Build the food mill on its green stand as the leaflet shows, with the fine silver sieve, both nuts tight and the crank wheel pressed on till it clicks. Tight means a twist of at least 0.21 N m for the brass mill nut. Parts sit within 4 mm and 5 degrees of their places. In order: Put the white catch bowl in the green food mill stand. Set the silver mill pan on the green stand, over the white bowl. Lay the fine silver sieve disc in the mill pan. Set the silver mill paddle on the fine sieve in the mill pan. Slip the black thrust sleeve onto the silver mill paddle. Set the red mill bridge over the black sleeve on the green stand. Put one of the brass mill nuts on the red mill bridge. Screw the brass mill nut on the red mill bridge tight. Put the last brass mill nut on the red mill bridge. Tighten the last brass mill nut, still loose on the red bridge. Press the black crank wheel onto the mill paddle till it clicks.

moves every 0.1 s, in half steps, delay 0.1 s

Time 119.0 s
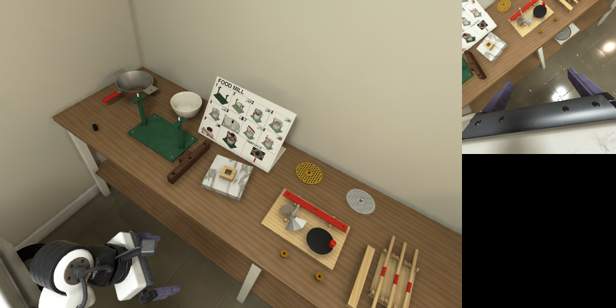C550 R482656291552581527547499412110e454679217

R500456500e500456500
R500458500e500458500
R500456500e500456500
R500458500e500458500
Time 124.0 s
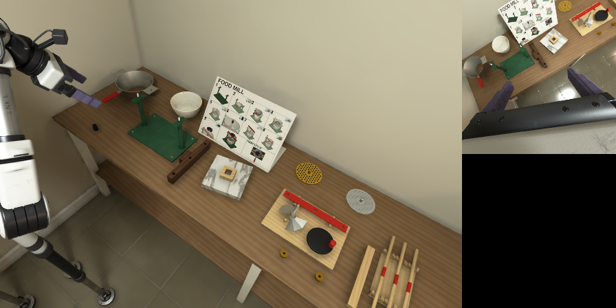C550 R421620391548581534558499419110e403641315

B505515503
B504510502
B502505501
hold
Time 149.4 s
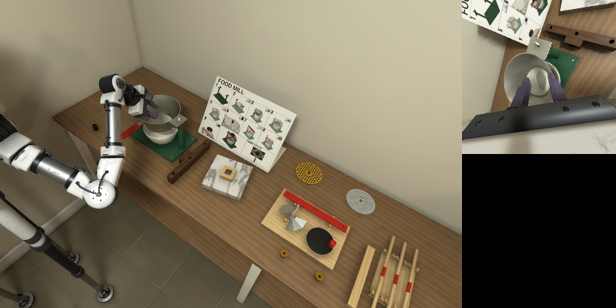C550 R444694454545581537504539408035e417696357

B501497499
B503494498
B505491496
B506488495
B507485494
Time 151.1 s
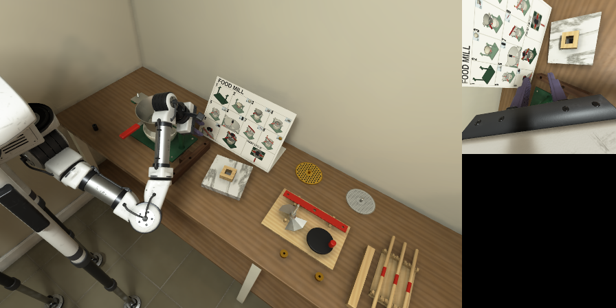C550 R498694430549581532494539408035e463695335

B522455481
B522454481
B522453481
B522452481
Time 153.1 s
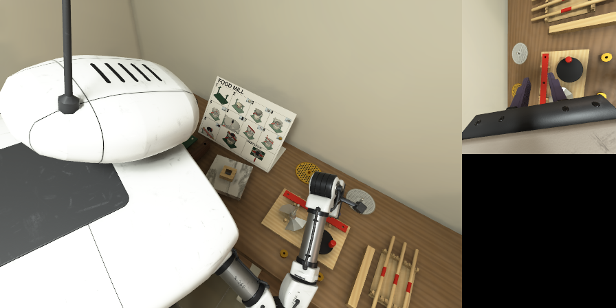C550 R614694349555581518470539413035e553695268

B515469487
B514471488
B513474490
B512477491
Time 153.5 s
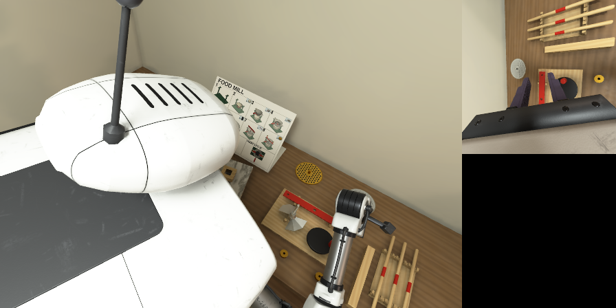C550 R628694335556581516467539414035e565695257

B510480492
B509482492
B507485493
B506488495
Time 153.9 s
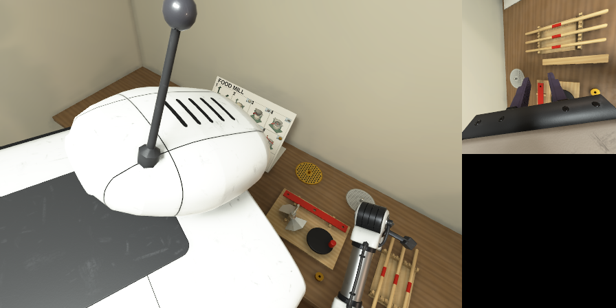C550 R638694325556581514465539415035e572695249

B504491497
B503495498
hold
hold
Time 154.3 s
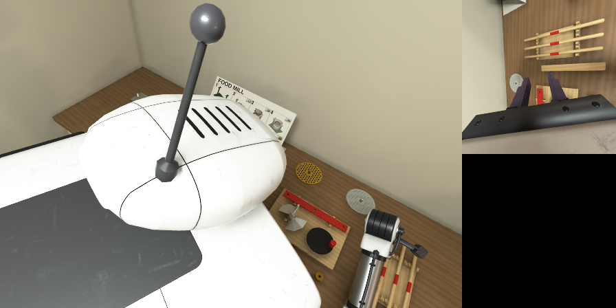C550 R642694321557581514464539415035e576695245

hold
R500500500500500502500
hold
hold
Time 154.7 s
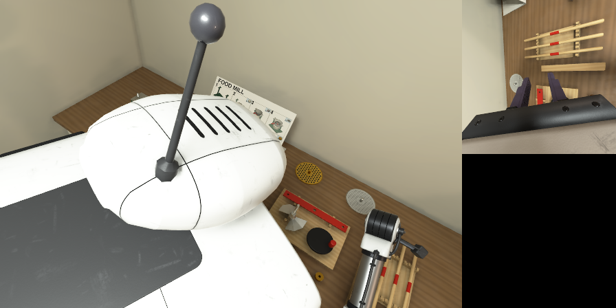C550 R642694321556582514464539415035e576695245

hold
R508512519496494502500
R517524540491488505500
R527538563489482507500
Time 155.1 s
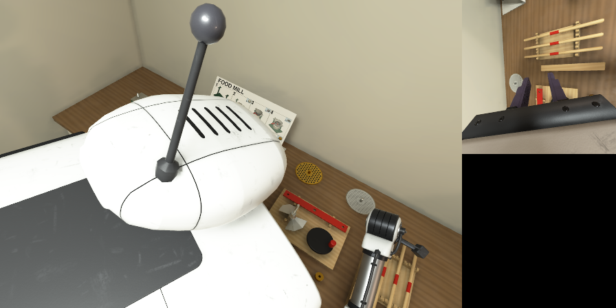C550 R643695322555582514464538415035e577695246

R531548577487478509500
R535552583485476511500
R534554587485476511500
R536554588485474509500
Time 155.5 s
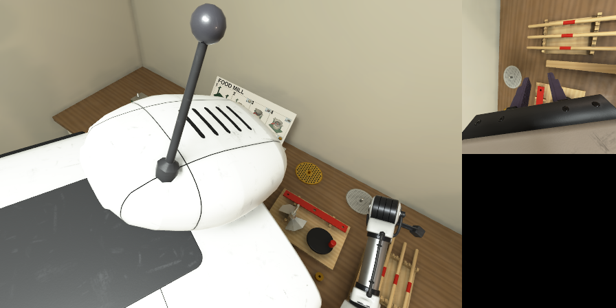C550 R650705339547587513477526406035e589692259

R536554588485474509500
R536552588487474511500
R534552587487472511500
R536552588487472511500
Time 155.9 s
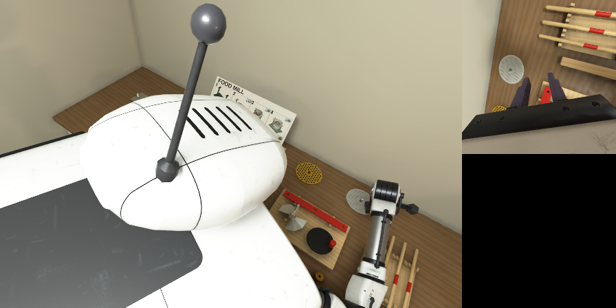C550 R657716357537592512493515401035e598688275

R536554588489472509500
R536554588489474509500
R534552585489474511500
R534550585489474511500
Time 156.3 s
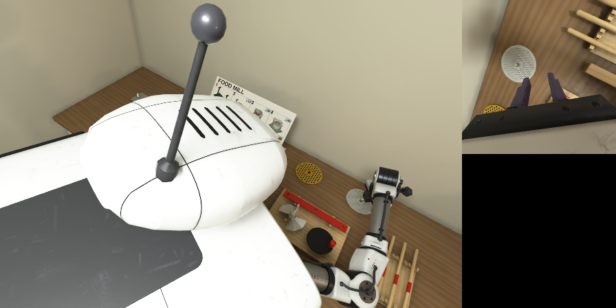C550 R663726372529595510509507401035e602686289

R533548579489474509500
R526540565491478507500
R520526546494484503500
R512514525498492502500
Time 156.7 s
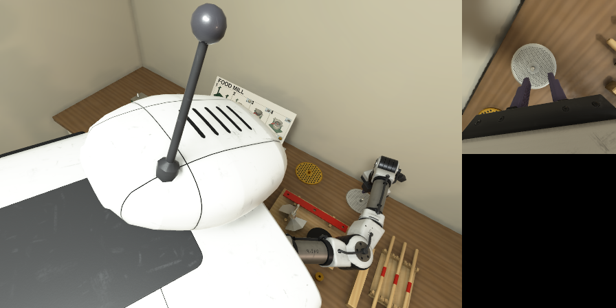C550 R670737389520598506528500404035e604682315

hold
hold
hold
R502516500
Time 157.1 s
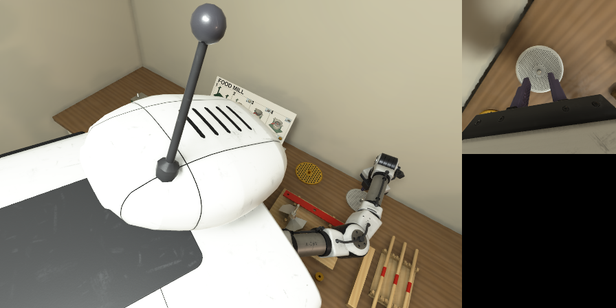C550 R671738391520598506530500405035e604682317

R504532502
R504542504
R506540503
R504536502
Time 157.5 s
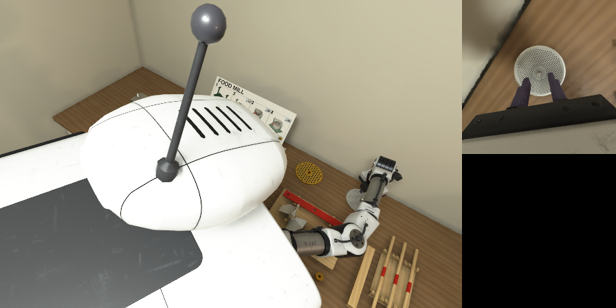C550 R672744392519598506530500405035e603684319

R504534502
R502532502e495506506
R502528500
R502516500
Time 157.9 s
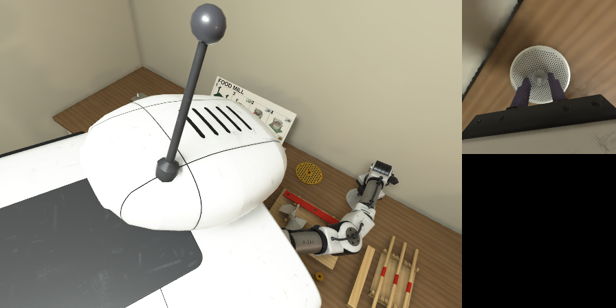C550 R672751392519598506530500405035e602686321

hold
hold
R500500500500500498464
hold
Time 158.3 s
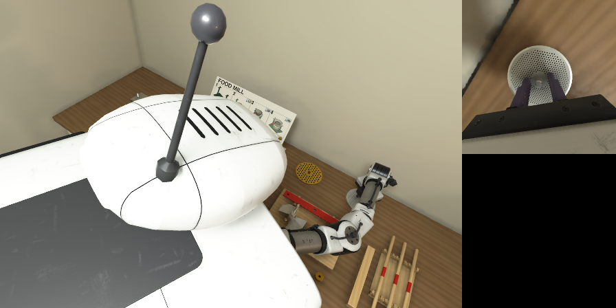C550 R673753392520598506530500405035e601687321

hold
hold
hold
hold
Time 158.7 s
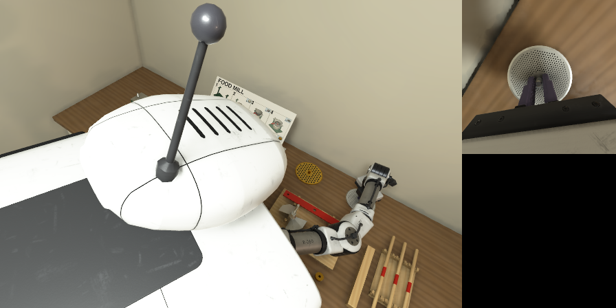C550 R673753392520598506530500405011e601687321

hold
hold
R500478500
R498456500
R492434495502500498500
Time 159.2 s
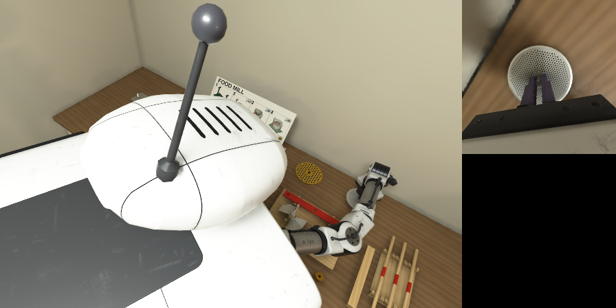C550 R673749392521598506530500405011e602685320

R483428488502500496500
R464426479505500490500
R447428469509500485500e505502398
R437430462512500483500e500504394
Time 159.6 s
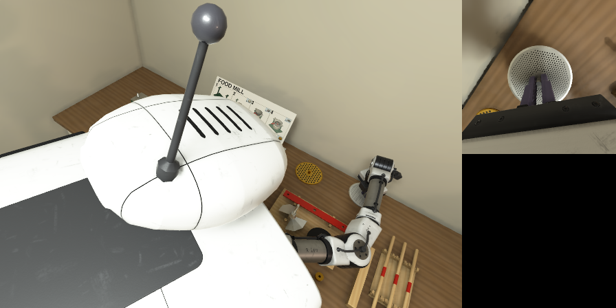C550 R666734388527596510530501405011e604684305

R435430462510500483500
R435432464510500483500
R435432466510500483500
R439432466510500483500
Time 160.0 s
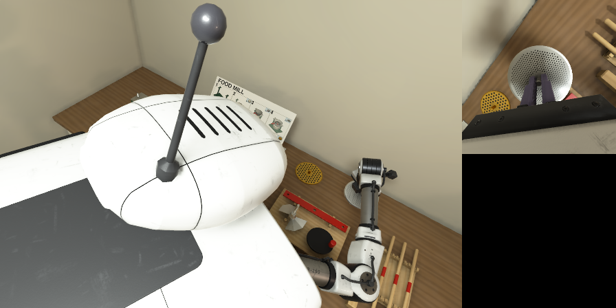C550 R653719381540590517530505405011e602685287

R443436467510500483500
R452450474507500487500
R466466481505500490500
R483482490502500496500
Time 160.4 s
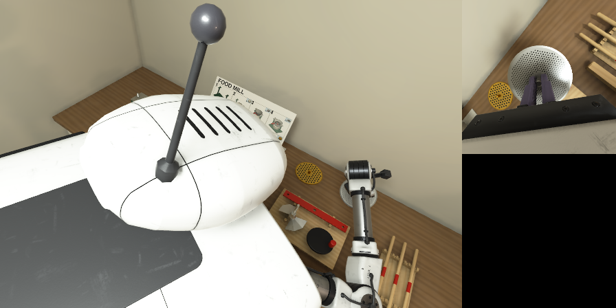C550 R643708375549585522531507405011e600685277

hold
hold
hold
B499501501
B495504506
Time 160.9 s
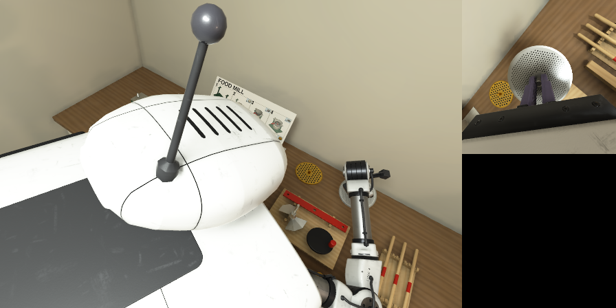C550 R642708375549584522531507405011e599685277

B486510517
B474518530
B463525543
B455531552
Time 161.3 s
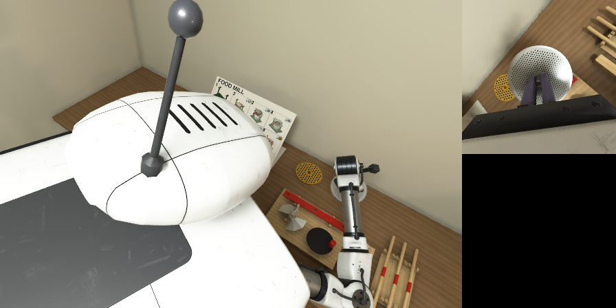C550 R628708386547585525536508407011e587685288

B450534559
B446537563
B444537565
B445536564
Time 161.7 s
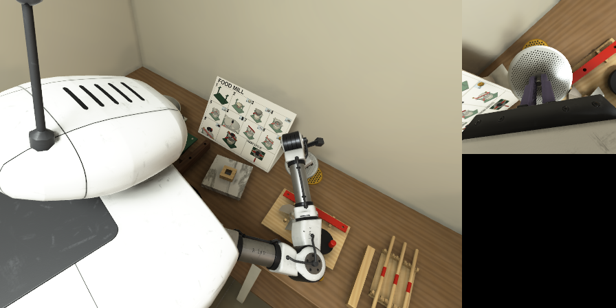C550 R588708410543585532550507413011e566685305

B449534560
B455530553
B463525544
B473519533
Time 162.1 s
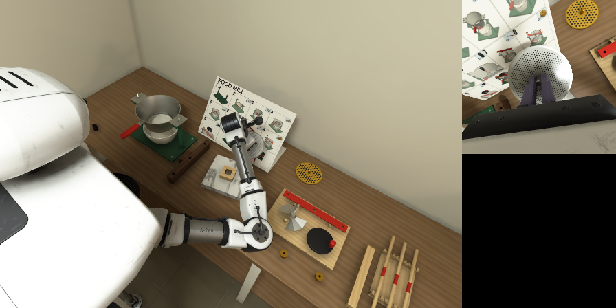C550 R532708431537584539565507424011e527685325

B484512520
hold
hold
hold
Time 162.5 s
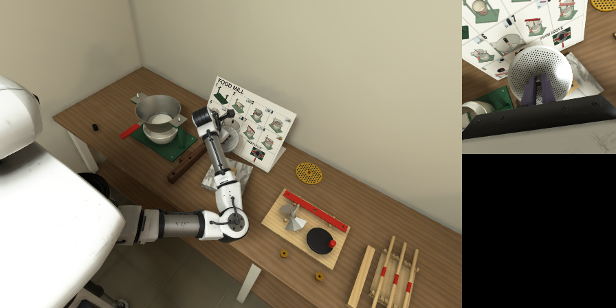C550 R516708435535584541569507428011e520685328

hold
hold
hold
hold
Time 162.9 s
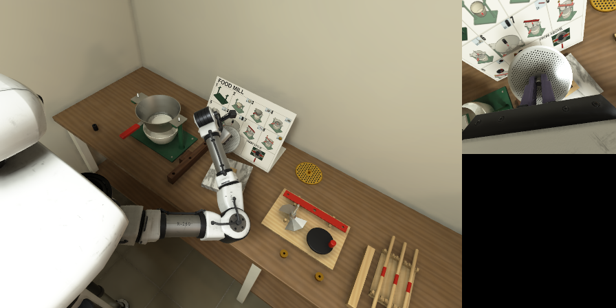C550 R517708435534584541569507428011e521685328

hold
R483486509498496500500
R464470519494494501500
R445456531492490501500
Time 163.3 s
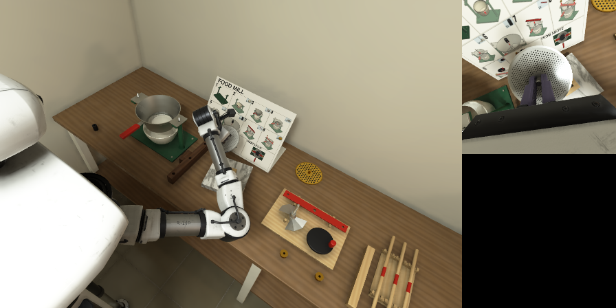C550 R514705437533585540570506429011e521683331

R432450538490486503500
R422448543490484503500
R415452547488482503500
R411458548488482503500
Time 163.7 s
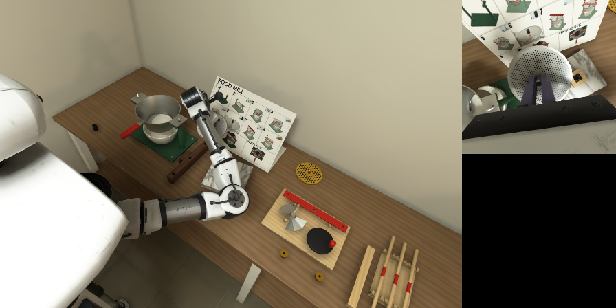C550 R499695445527589537577502437011e518674347

R409464550488480503500e475444580
R409474550490480505500e471434576
R407478552490480505500e465446573
R407486552490480505500e455466578
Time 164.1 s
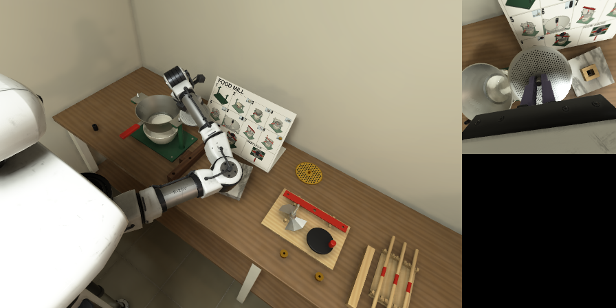C550 R482690454521592533584500446011e514665359

R405492552490480505500
R405500552490480505500
R405504552490480505500
R405514552490480505500
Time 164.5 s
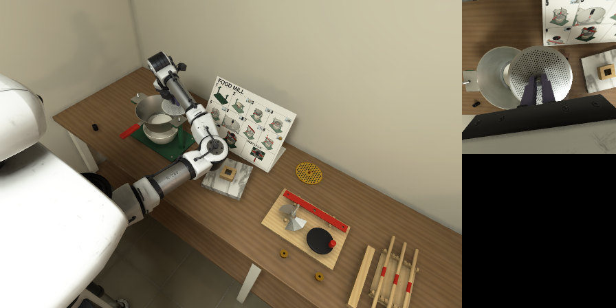C550 R460689466512596526592499461011e500660379

R409524550490480505500
R420542543490482505500e441506551
R437556534492486503500
R462556523496492502500
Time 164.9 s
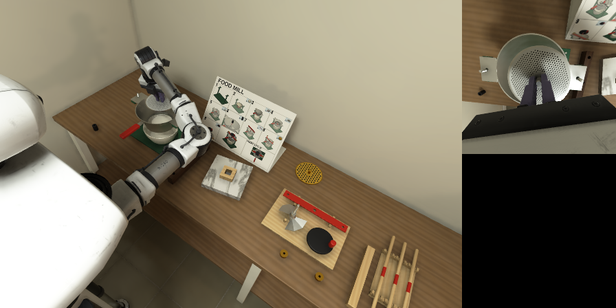C550 R445695474507598521596499471011e490661388

R483548511500496502500
R496528502
hold
hold
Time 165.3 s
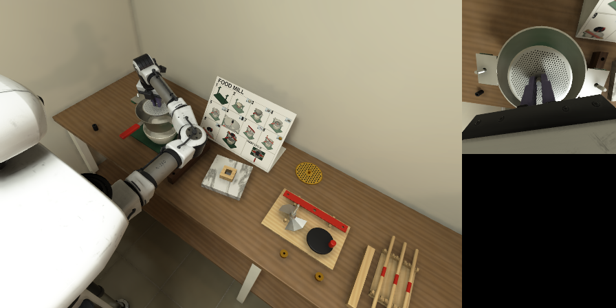C550 R442704476505598520597500474011e487665391

hold
R500518500
R502538500502500498500
R502554500
R500556500
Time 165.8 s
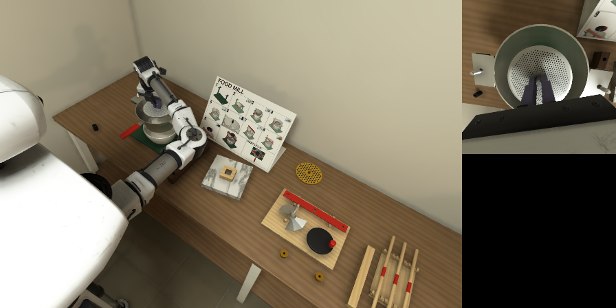C550 R442709476506598521597499474011e487669390

R500558500
R500558500e498524498
R502552500e500520496
R500544500e498518498
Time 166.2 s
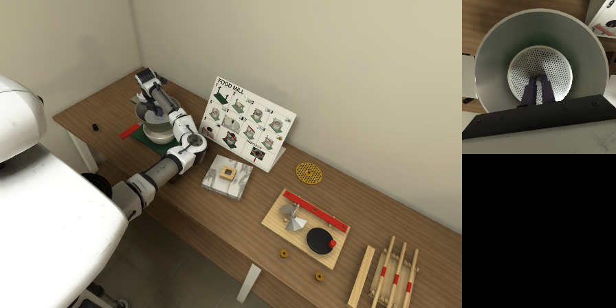C550 R441721476506598521597499474011e487674389

R500526500
hold
hold
hold
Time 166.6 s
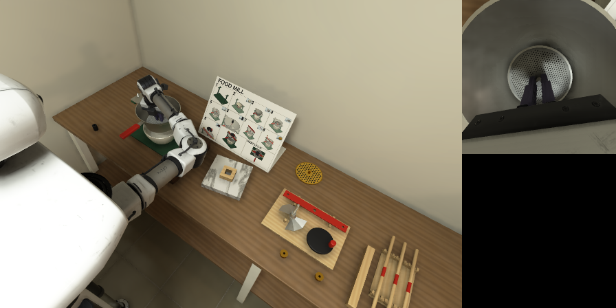C550 R442725476506598521597499474011e487676389

hold
R500500500
R500502500
R500506500498500502500
R500506500
R500506500500500500500
hold
